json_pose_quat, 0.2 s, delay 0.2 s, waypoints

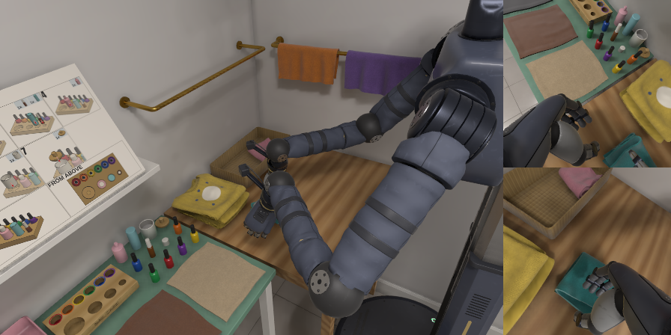R 542 12 72, 21 44 -87, -1 -89 -46, 41, tips 15 19 124, 21 75 125, 4 75 125, -12 75 122, -28 77 109. L 495 157 132, 29 -67 -68, -31 -74 60, 32, tips 15 -23 124, 21 -70 125, 4 -70 125, -13 -70 122, -28 -73 109. Base. Camera 95 819 858, 43 -70 -58, -88 -47 -8
{"right": {"position": [0.542, 0.012, 0.072], "rotation": [0.233, -0.967, 0.027, -0.103], "gripper": 0.041, "thumb": [0.015, 0.019, 0.124], "index": [0.021, 0.075, 0.125], "middle": [0.004, 0.075, 0.125], "ring": [-0.012, 0.075, 0.122], "little": [-0.028, 0.077, 0.109]}, "left": {"position": [0.495, 0.157, 0.132], "rotation": [0.347, 0.912, -0.095, 0.196], "gripper": 0.032, "thumb": [0.015, -0.023, 0.124], "index": [0.021, -0.070, 0.125], "middle": [0.004, -0.070, 0.125], "ring": [-0.013, -0.070, 0.122], "little": [-0.028, -0.073, 0.109]}, "base": [0.000, 0.000, 0.000]}

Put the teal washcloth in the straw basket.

{"right": {"position": [0.542, 0.012, 0.085], "rotation": [0.224, -0.969, 0.027, -0.100], "ring": [-0.013, 0.074, 0.122]}, "left": {"little": [-0.028, -0.073, 0.110]}}
